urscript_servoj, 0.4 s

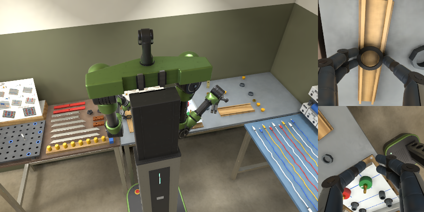R joints 69 -11 135 25 -91 147, 241 -506 201, 0 0 -100, -88 47 0, 18, tips 0 -18 145, 12 17 147, -12 17 146. L joints -7 6 86 40 -85 99, 504 100 24, 0 0 -100, 5 -100 0, 43, tips 0 30 145, 12 -30 146, -12 -30 146. Torso joints 718. Base. Camera -907 151 1423, 72 -15 -68, -23 -97 -2
servoj([1.2023, -0.1949, 2.3595, 0.4343, -1.5941, 2.5694]) # right
rq_move(219) # right
set_thumb([0.000, -0.018, 0.145]) # right
set_index([0.012, 0.017, 0.147]) # right
set_middle([-0.012, 0.017, 0.146]) # right
servoj([-0.1180, 0.1064, 1.5067, 0.6903, -1.4912, 1.7258]) # left
rq_move(169) # left
set_thumb([0.000, 0.030, 0.145]) # left
set_index([0.012, -0.030, 0.146]) # left
set_middle([-0.012, -0.030, 0.146]) # left
set_torso([0.718])
set_base([0.000, 0.000, 0.0000])

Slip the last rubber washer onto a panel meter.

servoj([1.2032, -0.1948, 2.3592, 0.4350, -1.5944, 2.5688]) # right
set_index([0.012, 0.017, 0.146]) # right
servoj([-0.2208, 0.0830, 1.7431, 0.6716, -1.6010, 1.9284]) # left
rq_move(199) # left
set_thumb([0.000, 0.025, 0.144]) # left
set_index([0.012, -0.025, 0.145]) # left
set_middle([-0.012, -0.025, 0.145]) # left
set_base([0.000, 0.000, 0.0002])
